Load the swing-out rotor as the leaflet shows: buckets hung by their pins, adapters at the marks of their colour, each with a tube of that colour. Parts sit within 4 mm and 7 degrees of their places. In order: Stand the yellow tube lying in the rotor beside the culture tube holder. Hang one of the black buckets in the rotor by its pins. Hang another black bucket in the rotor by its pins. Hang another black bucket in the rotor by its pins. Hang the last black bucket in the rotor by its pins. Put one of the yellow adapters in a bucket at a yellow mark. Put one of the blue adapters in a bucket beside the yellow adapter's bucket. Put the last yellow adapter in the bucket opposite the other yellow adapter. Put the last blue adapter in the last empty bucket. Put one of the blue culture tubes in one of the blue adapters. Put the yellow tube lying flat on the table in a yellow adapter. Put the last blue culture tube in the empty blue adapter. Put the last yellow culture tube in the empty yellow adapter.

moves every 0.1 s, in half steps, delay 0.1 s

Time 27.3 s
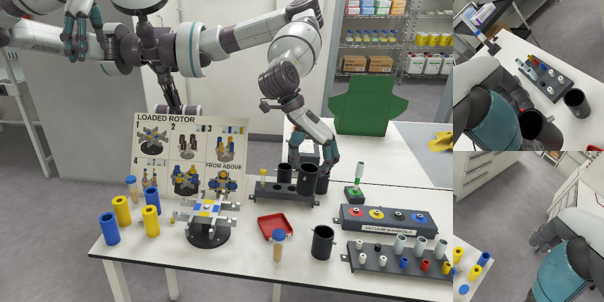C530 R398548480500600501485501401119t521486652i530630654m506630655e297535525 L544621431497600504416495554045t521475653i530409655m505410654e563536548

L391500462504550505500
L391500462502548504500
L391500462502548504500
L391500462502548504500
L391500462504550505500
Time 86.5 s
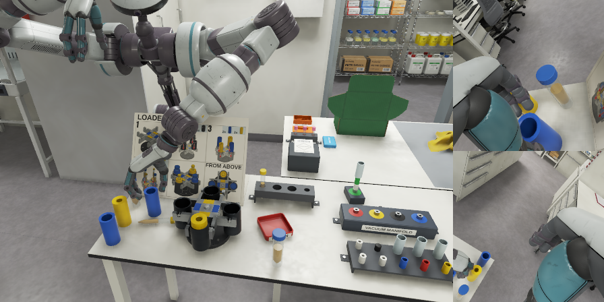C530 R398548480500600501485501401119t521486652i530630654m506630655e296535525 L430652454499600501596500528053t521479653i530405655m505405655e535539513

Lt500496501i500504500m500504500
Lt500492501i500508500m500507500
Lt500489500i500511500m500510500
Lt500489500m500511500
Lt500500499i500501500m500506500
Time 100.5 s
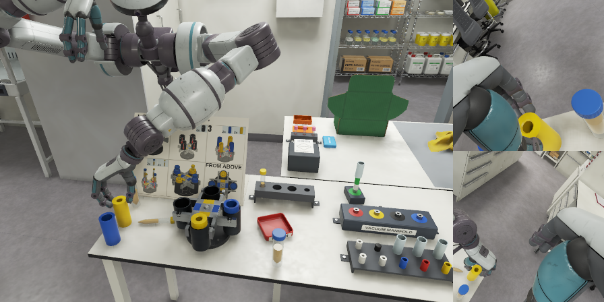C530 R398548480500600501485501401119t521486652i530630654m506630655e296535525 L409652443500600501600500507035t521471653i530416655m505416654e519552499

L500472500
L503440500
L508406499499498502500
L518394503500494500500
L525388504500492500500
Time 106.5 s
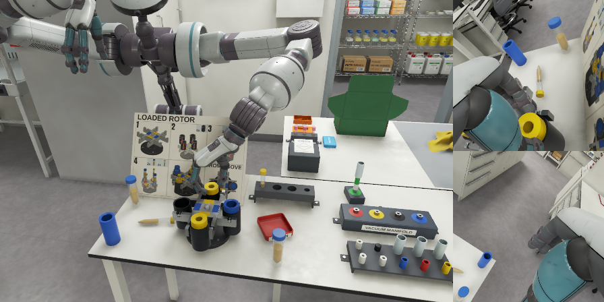C530 R399557475500600501488501401113t521490653i530621656m506625654e294532528 L480644449499600502595500533038t522473653i530414655m506415655e565556541

R506600439498492499500i500497498m500489500e496556479 L516406502498500499500t500501500m500499500
R506600439498490499500i500496499m500489500e499558479 L538412504t500503500i500497500m500497500
R508596440498490499500t500501498i500493499m500489500e501568476 L560428508t500506500i500493500m500493500
R508598440498490499500t500504499i500491500m500489500e503582472 L574460509500500500500i500493500m500493500
R509600439498490499500t500508500i500490500m500489500e504578475 L572484507t500502500
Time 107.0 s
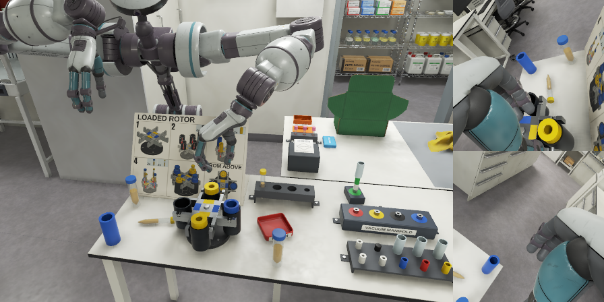C530 R400581460500600501496501400087t522503654i530612655m506608654e293544524 L487623449500600500595500533045t522476653i530410655m506411655e569554549

R507600438498490499500t500510500i500489500m500495500e507566480 L556500505i500499499
R506600439498490499500t500511500i500489500m500495500e507556485 L539502505
R505598441498490499500t500510500i500496500m500496500e509558484 L522500501
R505594441498490499500t500503500i500496500e511554486
R507600442498490499500t500504499i500495499m500497499
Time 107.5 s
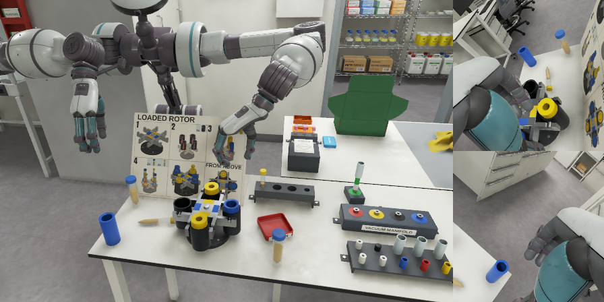C530 R402606444500600501505501400061t522516653i530597655m506597655e295561519 L500621451499600500595501533051t522478653i530407654m505407655e573558556

R506596439497490500500t500499500i500499500m500499500
R508598440497490500500t500503500i501500500m500501500
R508594440498492499500t500507500i500497500m500498500
R506588446498492499500t501515498i500490499m500496499
R504574455498492499500t500501500i499500500m499500500
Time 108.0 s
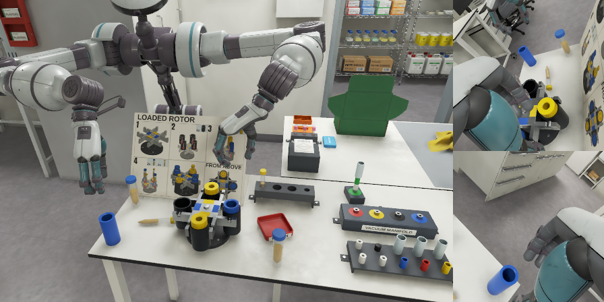C530 R404631429500600501513501401054t522520653i530594654m506595654e300575515 L500621451500600500595500533051t522478653i530407654m505407655e573558556

R504554468t499496500i500504500m500502500
R503538477497496500500m500503501
R501518488
R502506497
hold
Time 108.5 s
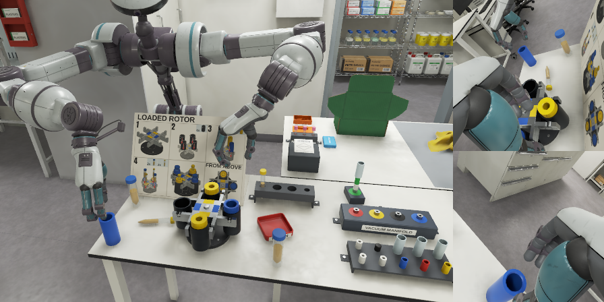C530 R404644422500600500518501402053t521522653i530595654m506595655e304582513 L500621451500600500595500532051t522478653i530407654m505407655e573558556

R500500500
R500504500
R507518500501502498500
R512532501
R509538502 L500500500
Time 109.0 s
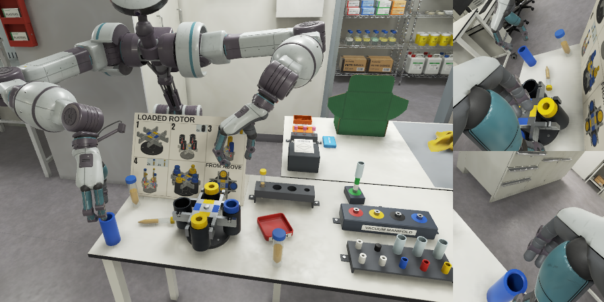C530 R405645422500600500518500402054t521521653i530595654m506595655e304583513 L500621451500600500595500532051t522478653i530407654m505407655e573558556

R503534500
R500526500
R499518502
R500508500
R500504500
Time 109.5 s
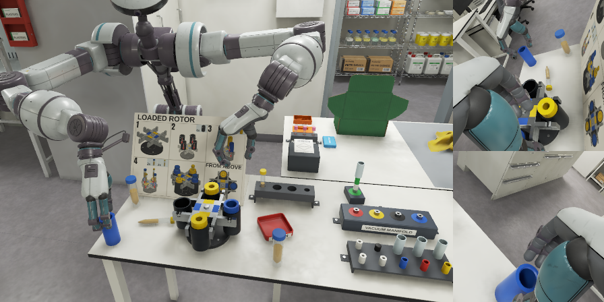C530 R406652422500600501517500401054t521521653i530595654m506595655e305587512 L500621451500600500595500532051t522478653i530407654m505407655e573558556

hold
Rt500503500i500499500m500498500
Rt500506500i500496500m500494500
Rt500509501i500492501m500491500
Rt500511501i500490501m500490500
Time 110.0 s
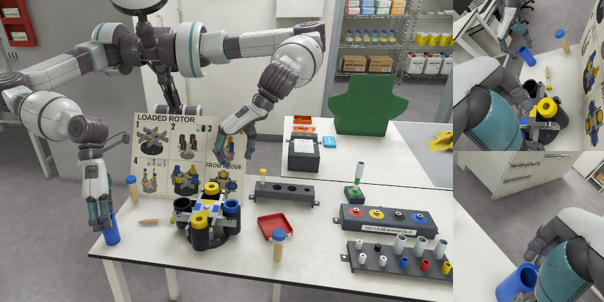C530 R406653422500600501517500401049t521524653i530594654m506593655e305587512 L500621451500600500595500532051t522478653i530407654m505407655e573558556

Rt500509500i500489500m500495500
Rt500501499i500498499m500499499
Rt501509497i500494498m500497498
Rt502518495i500490497m500495498
Rt503523494i500486496m500493498
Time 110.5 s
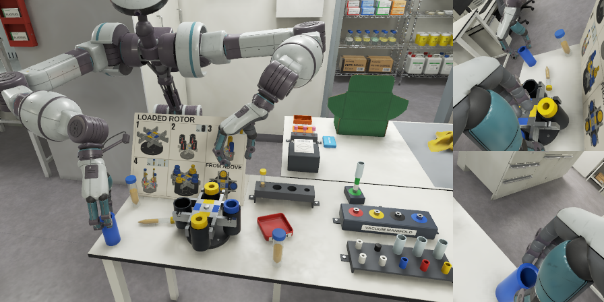C530 R406653422500600501517500401038t521528653i530587655m506586654e305587512 L500621451500600500595500532051t522478653i530407654m505407655e573558556

hold
hold
R500470500t502515497i499490498m501495499
R502438501
R510406503500498500500t502516497i499489498
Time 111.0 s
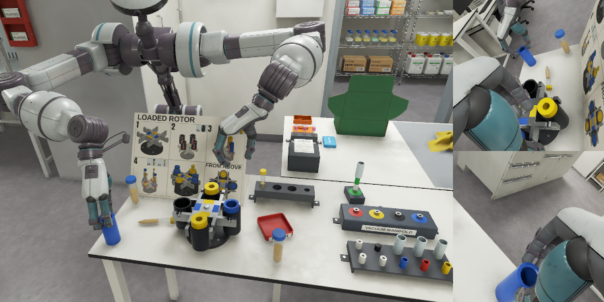C530 R406652422500600501517501401036t521530653i530587654m506586654e305586512 L500621451500600500595500532051t522478653i530407654m505407655e573558556

R520396507500494500500t502515497i499490498
R535392507500492500500t502517496i499488497m500494498
R548404509500492500500t502519496i499487497
R575430514500492500500t502521495i500486497m500493498
R595460520500492500500
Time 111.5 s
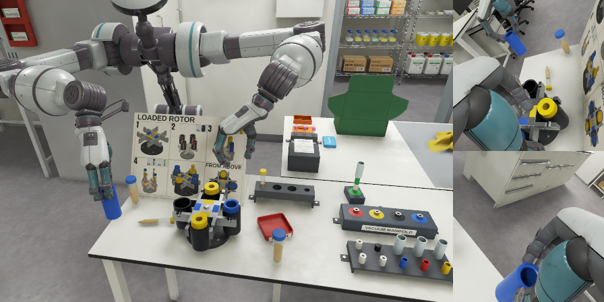C530 R412626423501600500522500402036t521530653i530587655m506586654e308574511 L500621451500600500595500532051t522478653i530407654m505407655e573558556

R609486523500492500500
R613496523500492500500
R613500523500492500500
R610502521500492500500
R598502520500494500500
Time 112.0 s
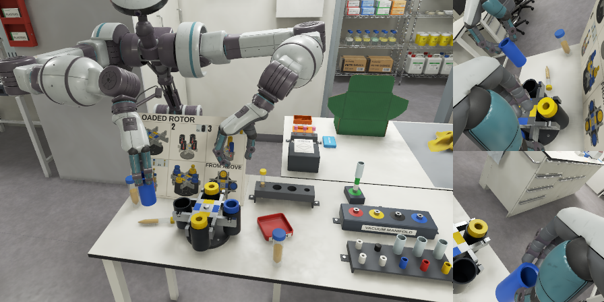C530 R439621429501600501529500404036t521530653i530587655m506586654e326571504 L500621451500600500595500532051t522478653i530407654m505407655e573558556

R585502517498494499500
R563500513
R543500510498498499500
R521500506500498500500
hold
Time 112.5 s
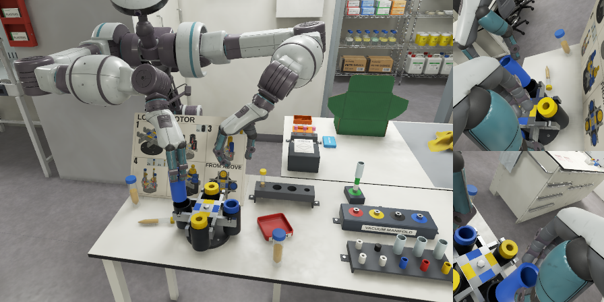C530 R459622432501600500533500405036t521530653i531587655m506586654e342570500 L500621451500600500595500532051t522478653i530407654m505407655e573558556

hold
hold
hold
hold
hold
